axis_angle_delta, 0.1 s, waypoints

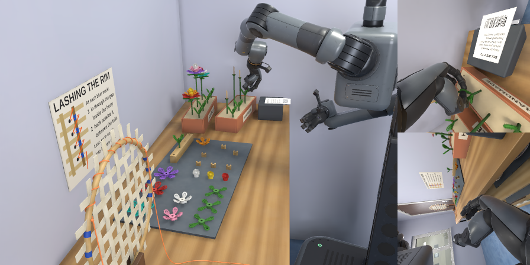R 217 -57 941, -34 83 44, 64 55 -53, 50, tips 17 13 124, 27 79 125, 6 80 125, -16 80 121. L 550 -164 980, 49 22 -84, 9 95 30, 0, tips 17 -37 107, 24 -53 109, 6 -44 67, -13 -41 60. Base. Camera -25 1328 1491, 45 -79 -41, -88 -47 -5

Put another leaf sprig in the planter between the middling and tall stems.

right position: 0.0 -0.1 0.0; rotation: -0.86 -0.14 -0.49 0.5; gripper: 5.0; thumb: 0.0 -0.1 0.0; index: 0.0 0.0 0.0; middle: 0.0 0.0 0.0; ring: 0.0 0.0 0.0
left position: 0.0 0.0 -0.7; rotation: 0.47 0.77 0.43 0.1; thumb: 0.1 -0.2 -0.1; index: 0.0 0.3 -0.2; middle: 0.0 0.0 0.0; ring: 0.0 0.0 0.0
base: 0.0 0.0 0.0
